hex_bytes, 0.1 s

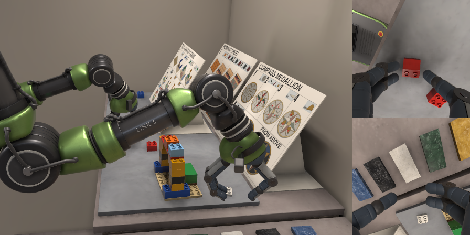R 140 406 629, 0 100 0, -99 0 16, 42, tips 0 -30 129, 12 29 130, -12 29 130. L -152 448 1034, 0 100 0, 81 0 58, 39, tips 0 28 145, 12 -28 146, -12 -28 147. Base. Camera 495, 1 34 94, 100 -3 0

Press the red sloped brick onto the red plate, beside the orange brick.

800800800800800800ABC8008008008008008008008008008027FC821800800800C108007EB80080081B800800818800800800800
